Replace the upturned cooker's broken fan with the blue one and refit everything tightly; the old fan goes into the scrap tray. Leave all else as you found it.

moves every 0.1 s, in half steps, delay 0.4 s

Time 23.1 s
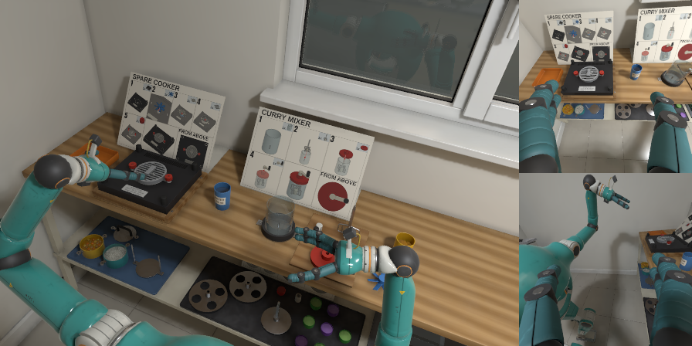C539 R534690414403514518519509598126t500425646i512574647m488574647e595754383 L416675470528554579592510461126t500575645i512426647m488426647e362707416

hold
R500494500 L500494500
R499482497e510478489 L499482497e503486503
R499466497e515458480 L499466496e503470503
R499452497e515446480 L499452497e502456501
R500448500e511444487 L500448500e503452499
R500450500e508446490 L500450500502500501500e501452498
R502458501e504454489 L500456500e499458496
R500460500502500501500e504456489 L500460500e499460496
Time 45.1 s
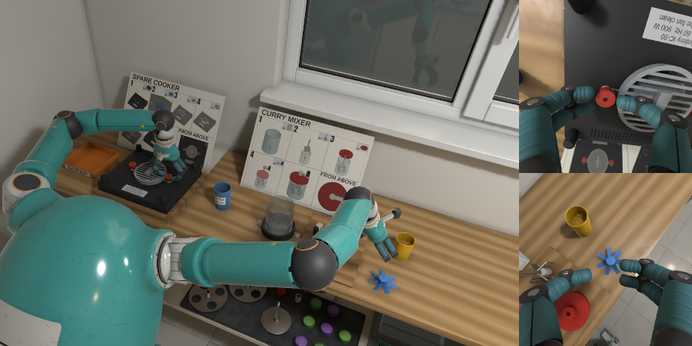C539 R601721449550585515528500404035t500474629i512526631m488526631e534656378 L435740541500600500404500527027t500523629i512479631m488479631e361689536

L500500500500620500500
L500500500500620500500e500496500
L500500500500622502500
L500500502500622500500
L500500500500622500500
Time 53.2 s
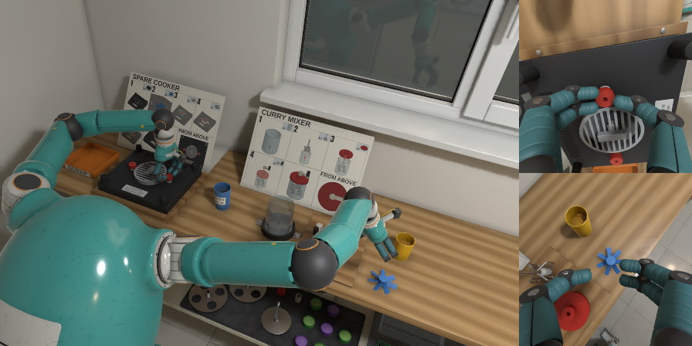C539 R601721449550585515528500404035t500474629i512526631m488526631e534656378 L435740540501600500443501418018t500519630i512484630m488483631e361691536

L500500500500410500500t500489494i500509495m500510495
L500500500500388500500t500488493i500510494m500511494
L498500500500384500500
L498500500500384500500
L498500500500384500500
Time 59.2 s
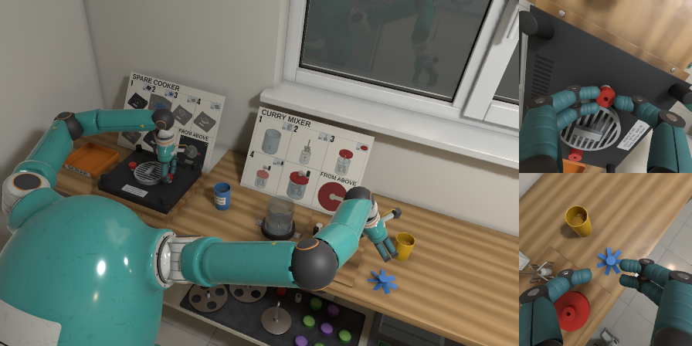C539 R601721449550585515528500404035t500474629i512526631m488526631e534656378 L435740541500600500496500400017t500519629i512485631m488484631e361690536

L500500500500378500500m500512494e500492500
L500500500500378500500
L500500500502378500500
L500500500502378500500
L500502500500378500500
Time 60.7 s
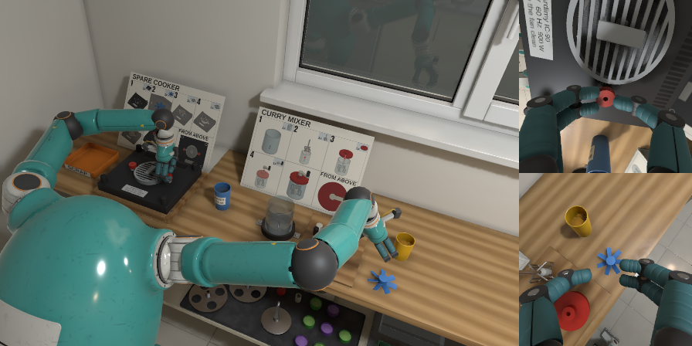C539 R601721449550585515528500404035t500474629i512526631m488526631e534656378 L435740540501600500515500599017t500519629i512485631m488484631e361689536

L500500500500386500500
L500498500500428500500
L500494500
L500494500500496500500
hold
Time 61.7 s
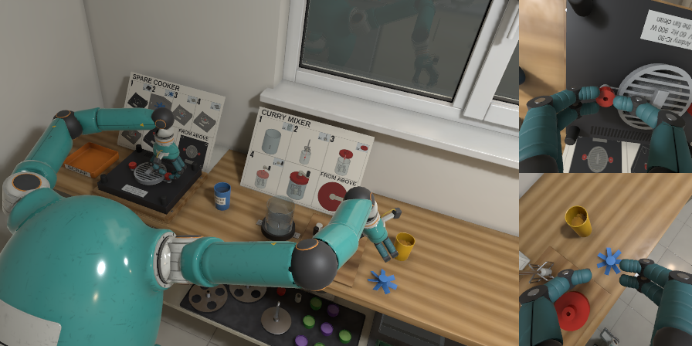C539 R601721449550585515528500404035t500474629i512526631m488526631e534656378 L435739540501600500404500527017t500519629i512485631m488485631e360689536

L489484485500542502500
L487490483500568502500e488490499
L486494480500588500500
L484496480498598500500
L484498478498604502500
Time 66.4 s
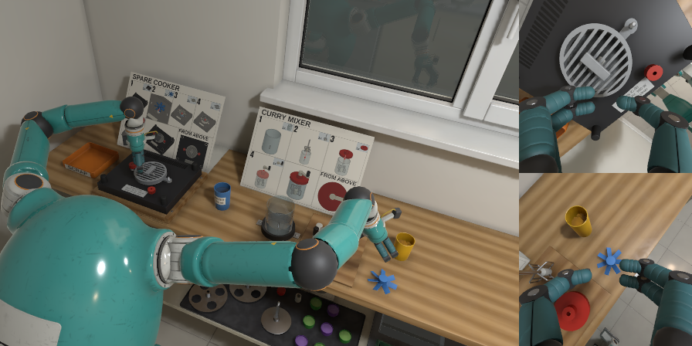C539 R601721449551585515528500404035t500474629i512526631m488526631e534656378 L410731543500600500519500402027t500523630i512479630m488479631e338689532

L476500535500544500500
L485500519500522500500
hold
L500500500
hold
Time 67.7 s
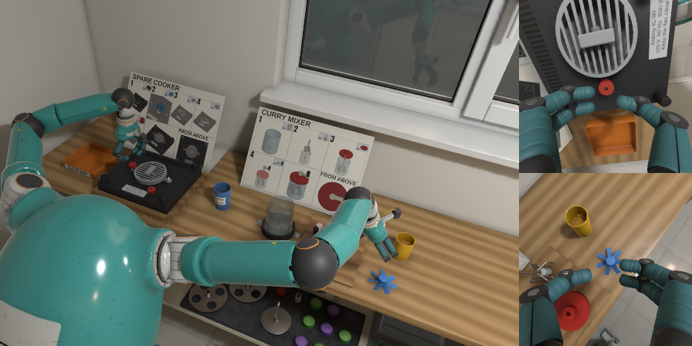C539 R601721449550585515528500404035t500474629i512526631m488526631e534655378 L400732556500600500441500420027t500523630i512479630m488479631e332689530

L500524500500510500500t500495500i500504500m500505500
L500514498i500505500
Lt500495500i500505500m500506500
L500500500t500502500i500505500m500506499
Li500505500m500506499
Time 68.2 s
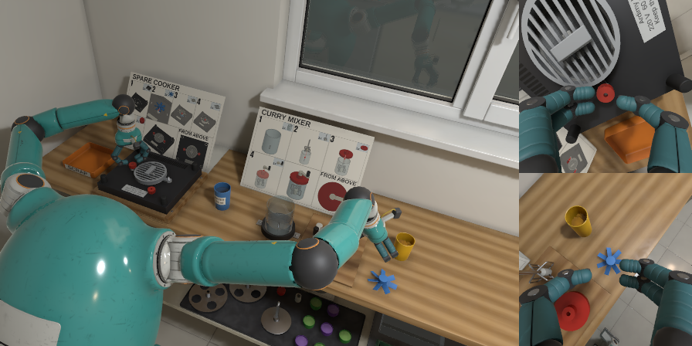C539 R601721449550585515528500404035t500474629i512526631m488526631e534655378 L400739556500600499415500447027t500523630i512479630m488479631e331692530

Li500505500m500501499
Lt500497499i500501499m500502499
Lt500492496i500504497m500505497
Lt500488494i500508495m500509495
Lt500491496i500507496m500508496
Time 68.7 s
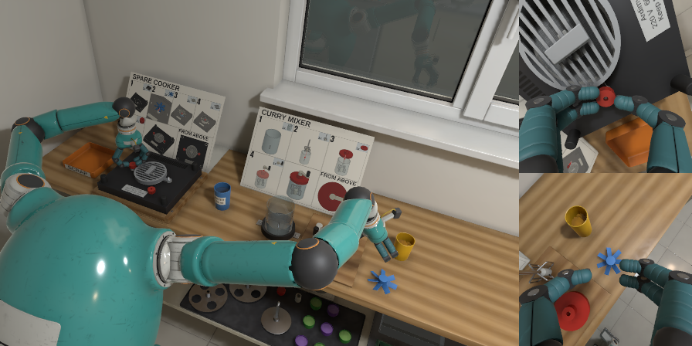C539 R601721449550585515528500404035t500474629i512526631m488526631e534655378 L400740556500600500415500448018t500520630i512485631m488485631e331693530

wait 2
L500502500500450500500
L500502500500402500500t500490495i500508496m500510495
L500500500502382500500t500489494i500509495
L500500500502380500500t500488493i500510494m500512494e494494499
L500500500502380500500
L500500500500380500500
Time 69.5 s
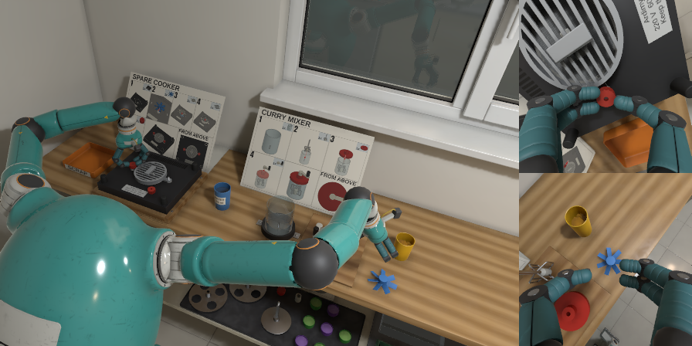C539 R601721449550585515528500404035t500474629i512526631m488526631e534655378 L400740556500600500417500445017t500519629i512485631m488485631e331693530

L500500500500380500500
L500500500502380500500
L500500500502380500500
L502500500502380500500
L502500500500380500500e500494500
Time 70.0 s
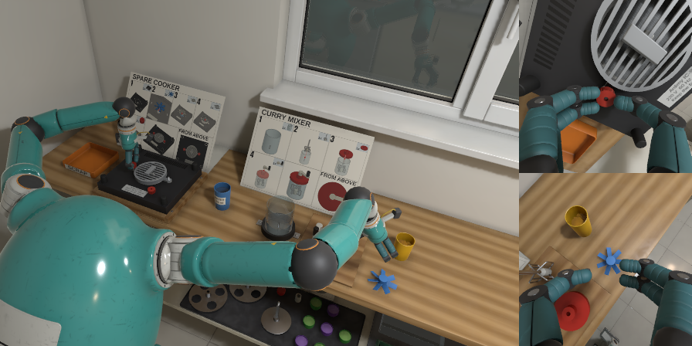C539 R601721449550585515528500404035t500474629i512526631m488526631e534656378 L400740556500600500521500402017t500519629i512485631m488485631e331693530

L502500500500380502500
L502500500500380502500
L502500500502380500500
L502500500502380500500
L502500500502380502500
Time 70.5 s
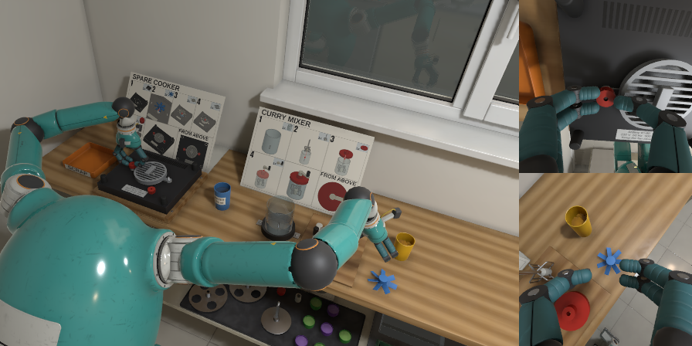C539 R601721449550585515528500404035t500474629i512526631m488526631e534656378 L400740556500600500597500475017t500519629i512485631m488485631e330693530

L502500500500380502500
L502500502500380500500e500494500
L502500502502380500500
L502500502502380502500
L502500502500378502500
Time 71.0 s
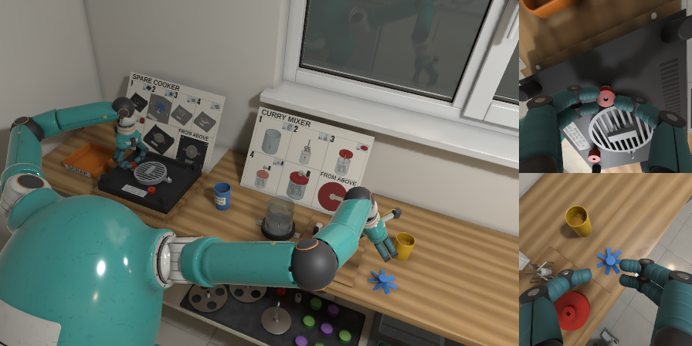C539 R601721449550585515528500404035t500474629i512526631m488526631e534656378 L400740556500600500566500575017t500519629i512485631m488485631e331693530

L502500502500380500500
L502500502502380500500
L500500502502380502500
L500500502500380502500e500494500
L500500502500386500500t500491496i500508496m500509495
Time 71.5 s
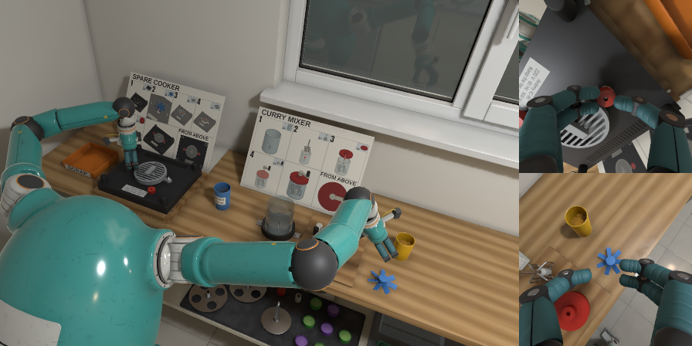C539 R601721449550585515528500404035t500474629i512526631m488526631e534656378 L400740556500600500473500596017t500519629i512485631m488485631e331692530

L500500502502428500500t500497499i500503499m500503499
Lt500501500i500499500m500499500
L500500502500496500500t500502500i500498500m500498500
Lt500504500i500496500m500496500
Lt500504500i500495500m500495500
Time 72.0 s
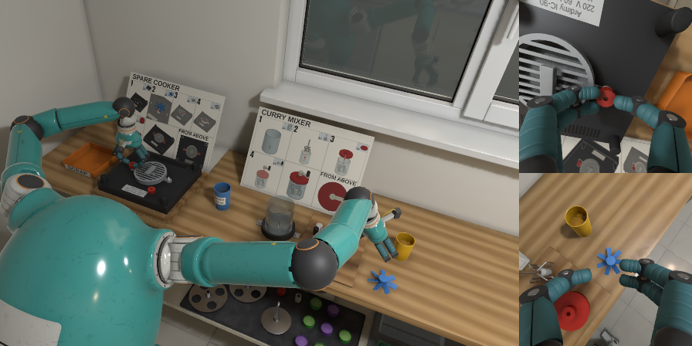C539 R601721449550585515528500404035t500474629i512526631m488526631e534656378 L400740556500600500400500510017t500519629i512485631m488485631e331691530

Lt500502500i500495500m500495500
Lm500497500
Lt500499500
hold
L500502500500508500500i500500499m500500499
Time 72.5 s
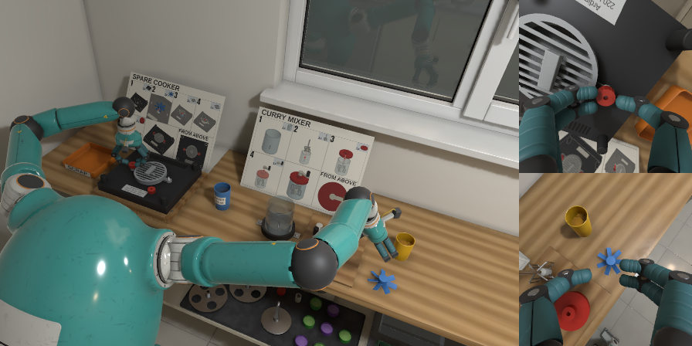C539 R601721449550585515528500404035t500474629i512526631m488526631e534656378 L400740556500600500400500498024t500523629i512482631m488481631e331691530

L500500500500550500500
L500500498498594500500
L500500498498616500500
L500500500500620500500
L500500502500622498500
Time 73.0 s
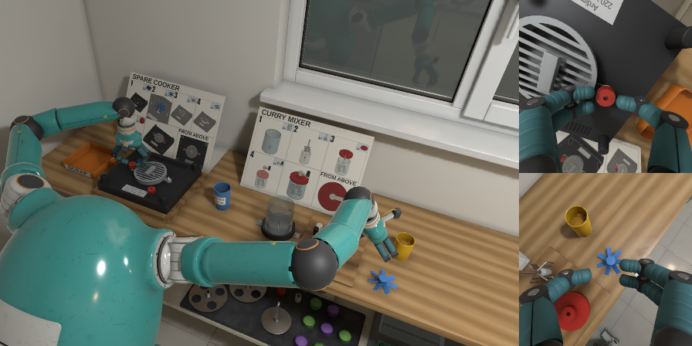C539 R601721449550585515528500404035t500474629i512526631m488526631e534656378 L400740556500600500400500500027t500522629i512479631m488479631e331692530

L500500500500622498500
L500500500500622500500e498494500
L500500500500622500500
L500500500498622500500
L500500500498620500500
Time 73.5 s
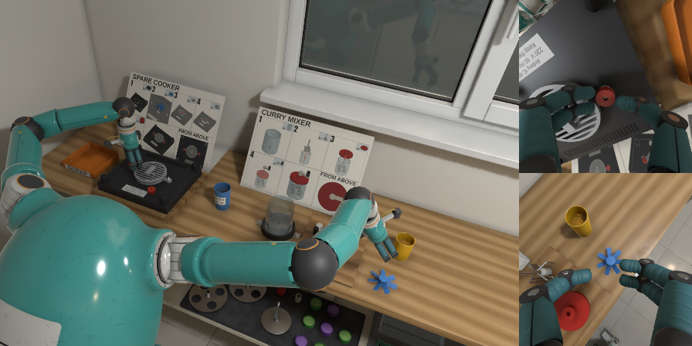C539 R601721449550585515528500404035t500474629i512526631m488526631e534656378 L400740556500600500446500584027t500522629i512479630m488479630e331692530

L500500500500622500500
L500500500500620498500
L500500500498620498500
L500500500500622500500
L500500500500622500500
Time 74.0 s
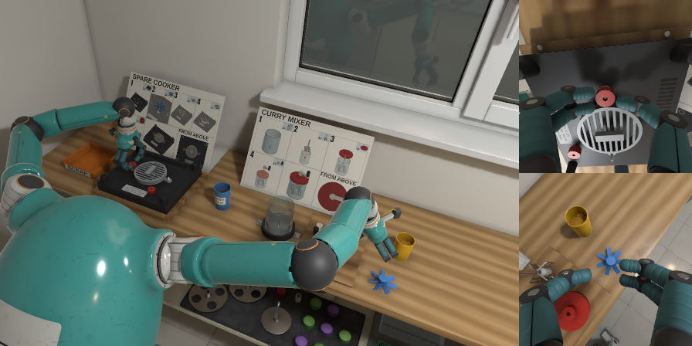C539 R601721449550585515528500404035t500474629i512526631m488526631e534656378 L400740556500600500562500579027t500522629i512479630m488479630e331692530

L500500500500622500500e500494500
L500500500498622498500
L500498500498622498500t500496500i500504500m500504500
L500500500500620500500t500495500m500505500
L502500500500612500500i500505500
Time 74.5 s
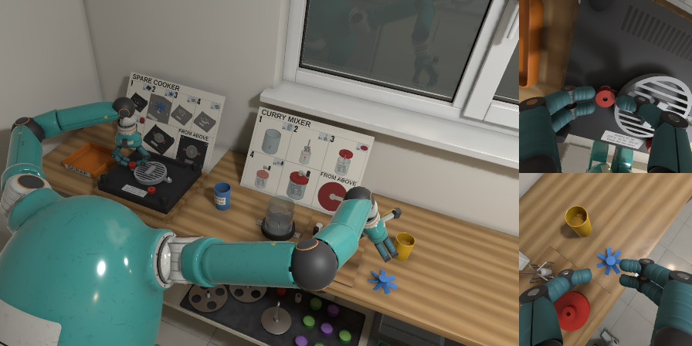C539 R601721449550585515528500404035t500474629i512526631m488526631e534656378 L400740556500600500598500479027t500522629i512479630m488479630e331693530

L500500500500572500500t500500501i500505500m500505500
Lt500503500i500505500m500505500
L500500502500504500500i500505500m500499500
L500502500t500497498i500501499m500502499
Lt500491496i500504497m500505497
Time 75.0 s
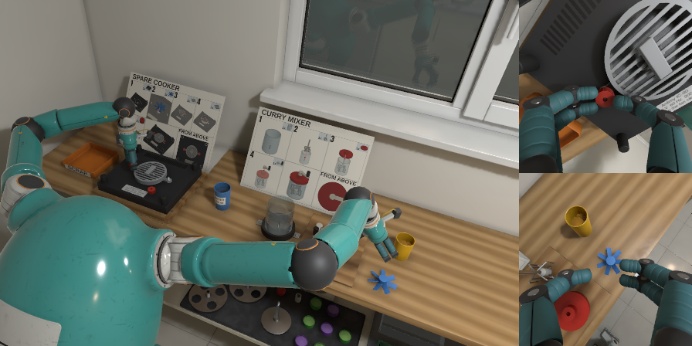C539 R601721449550585515528500404035t500474629i512526631m488526631e534656378 L400740556500600500530500405019t500518630i512483630m488483630e331693530

Lt500487494i500508495m500509495
L500500500500484500500t500491496i500507497m500507497
L500500500500440500500i500507496
L500500500500400500500m500508496
L500502500500382500500t500491495i500508496e500494500
L500502500502378500500t500490494i500509495m500509495
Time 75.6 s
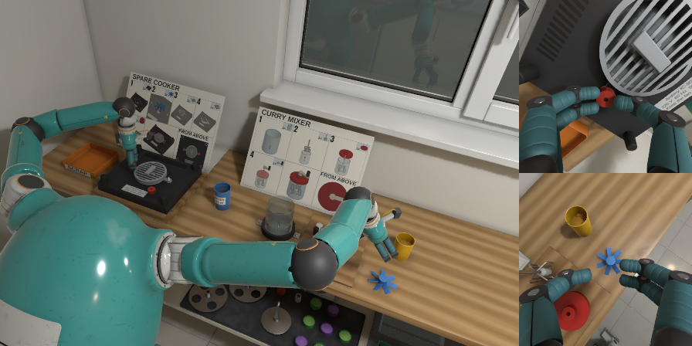C539 R601721449550585515528500404035t500474629i512526631m488526631e534656378 L400740556500600500525500403018t500519629i512485631m488484630e331693530

L500502498502378502500t500488494i500510495m500510495
L500502498500380502500t500488493i500510494m500511494
L500502498500378500500
L500502498502378500500
L500502498502378502500
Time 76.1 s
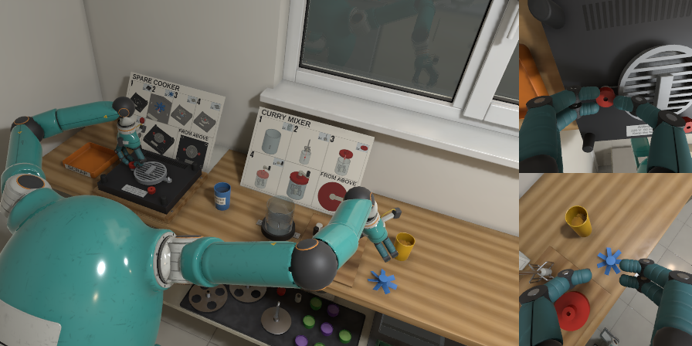C539 R601721449550585515528500404035t500474629i512526631m488526631e534656378 L400740556500600500589500455017t500519629i512485631m488484631e331692530

L502502498500380502500
L502502498500380500500e500494500
L502502498500378500500
L502502498500378500500
L502502500500378502500
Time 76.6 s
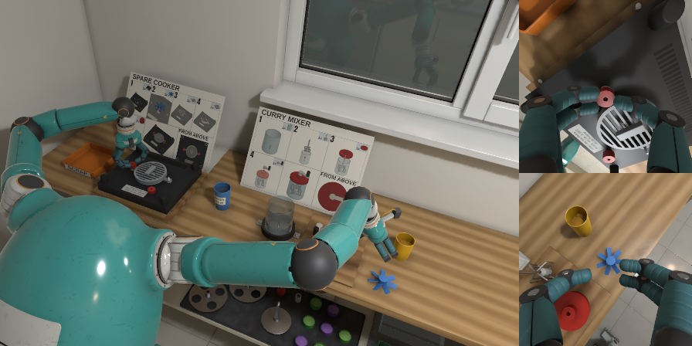C539 R601721449550585515528500404035t500474629i512526631m488526631e534656378 L400740556500600500586500551017t500519629i512485631m488484631e331693530

L502502500500378502500
L502502500500378502500
L502502500502378500500
L502502500502380500500
L502502500500380500500e500494500
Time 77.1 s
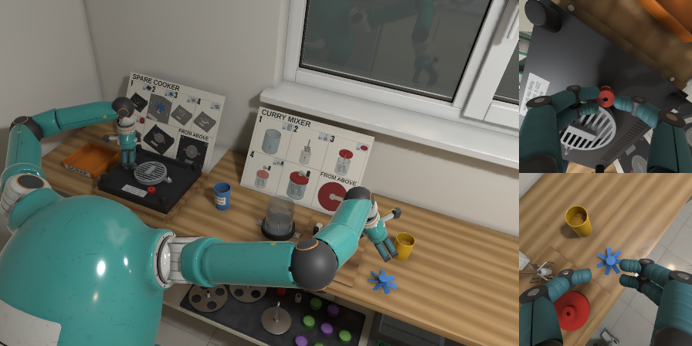C539 R601721449550585515528500404035t500474629i512526631m488526631e534656378 L400740556500600500480500598017t500519629i512485631m488484631e330692530

L500502500500394500500t500492496i500507497m500507497
L500502500500436500500t500498499i500502499m500502499
Lt500501500i500499500m500499500
Lt500503500i500497500m500497500
Lt500504500i500496500m500496500
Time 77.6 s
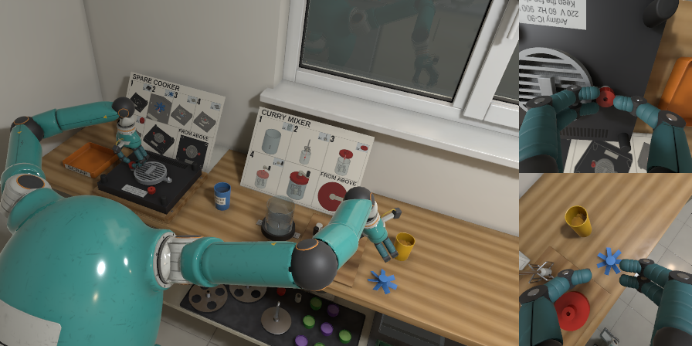C539 R601721449550585515528500404035t500474629i512526631m488526631e534656378 L400740556500600500407500536017t500519629i512485631m488484630e330692530

Li500495500m500496500
Lm500497500
hold
L500500500500514500500t500499500
L500500500500556500500
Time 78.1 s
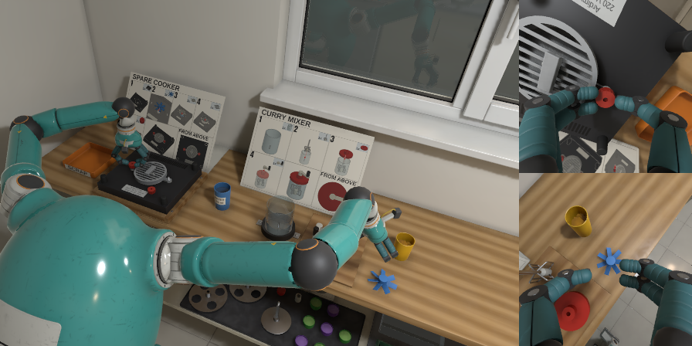C539 R601721449550585515528500404035t500474629i512526631m488526631e534656378 L400740556500600500400500498022t500521629i512483631m488482631e330692530

L500500500500594500500
L500500500498612500500
L500500500498616500500
L500500502500614500500
L500500502500614498500
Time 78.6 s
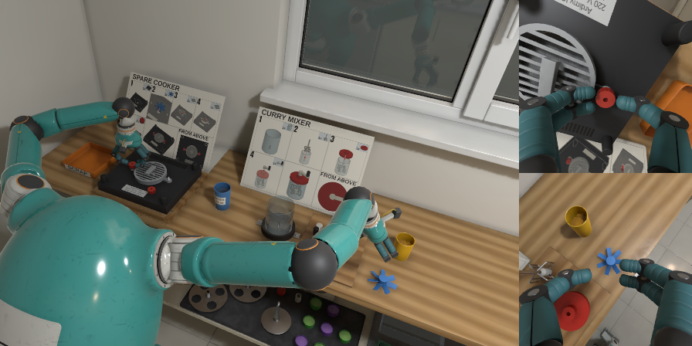C539 R601721449550585515528500404035t500474629i512526631m488526631e534656378 L400740556500600500401500515026t500522629i512479631m488479631e330692530

L500500500500616498500e500494500
L500500500500616500500
L500498500500616500500
L500500500498614500500
L500502500498614500500
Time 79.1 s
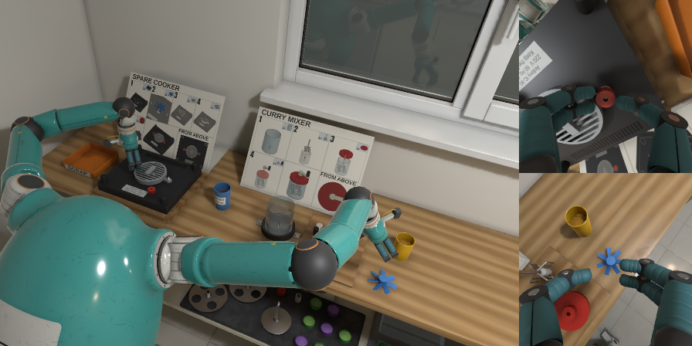C539 R601721449550585515528500404035t500474629i512526631m488526631e534656378 L400740556500600500463500593026t500522629i512479631m488479631e331693530

L500502500500614498500
L500500500500614498500
L500498500500614500500
L502498500500614500500
L500500500498616500500e500494500
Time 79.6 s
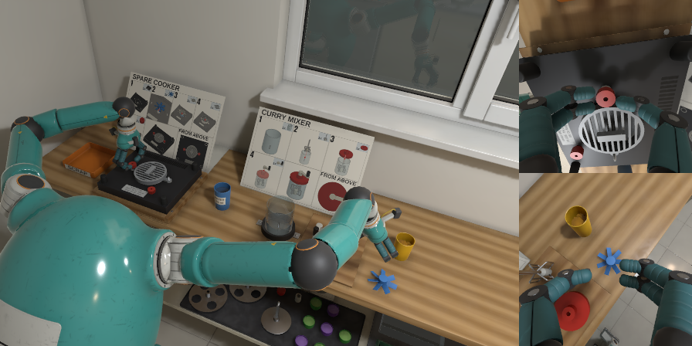C539 R601721449550585515528500404035t500474629i512526631m488526631e534656378 L400740556500600499564500577026t500522629i512479631m488479631e331692530

L500500500498616500500
L500500500500614498500
L500502500500614498500
L500500500498614500500
L500498500498616500500
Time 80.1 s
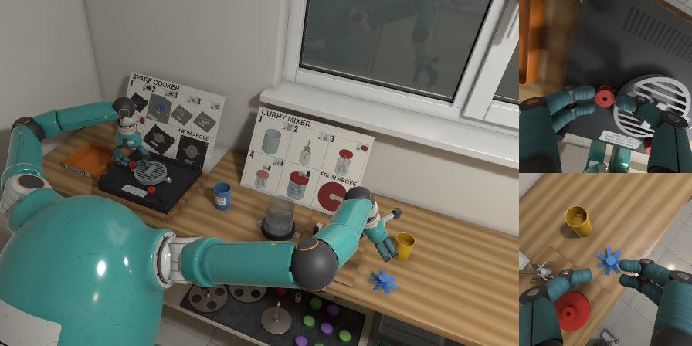C539 R601721449550585515528500404035t500474629i512526631m488526631e534656378 L400740556500600500598500482026t500522629i512479631m488479631e331693530

L500500500500616498500t500495500i500505500m500505500
L500500500500614498500
L500500500500600500500i500505500m500505500
L500500502500558500500t500502500i500505500m500505500
L500502502500520500500i500505500m500500499
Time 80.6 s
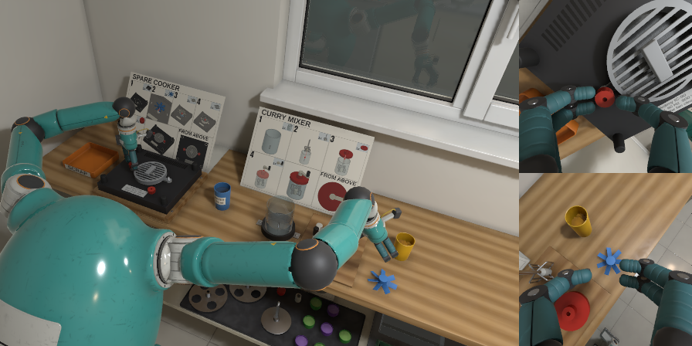C539 R601721449550585515528500404035t500474629i512526631m488526631e534656378 L400740556500600500543500410026t500522629i512479631m488479631e331693530

Li500505500m500499500
Lt500497499i500502499m500503499
L498502498500486500500t500492496i500505496m500507497
L498502498500444502500t500488494i500509494m500510495e498492500
L498502500500404502500t500488494i500510494m500511495
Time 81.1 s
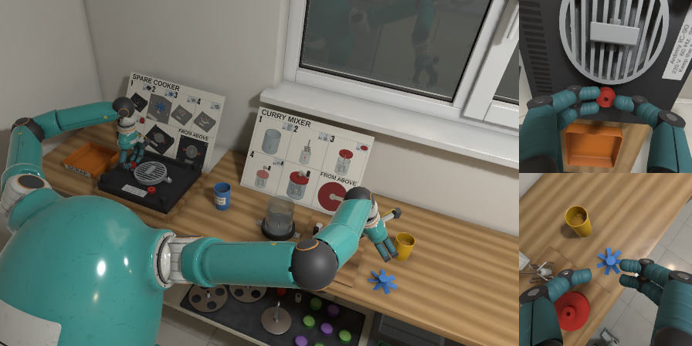C539 R601721449550585515528500404035t500474629i512526631m488526631e534656378 L400740556501600500466501406018t500520629i512486631m488485631e331693530

L498500500500386500500i500511494
L498502498500386500500
L498502498500384500500
L498502498500384500500
L498502498500384502500
